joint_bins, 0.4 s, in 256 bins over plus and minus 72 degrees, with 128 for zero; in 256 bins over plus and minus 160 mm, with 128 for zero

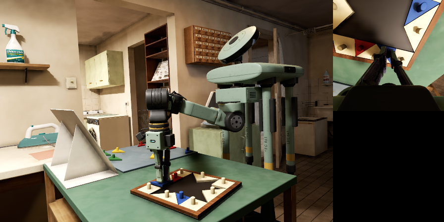R joints 18 109 -95 71 -70 92 115, 809 187 43, 0 0 -100, 90 44 0, 9. Torso joints 581. Base. Camera 1194 773 294, -58 -81 -6, -81 58 -5

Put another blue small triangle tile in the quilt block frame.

129 127 127 129 127 127 128 0 128 128 128 128
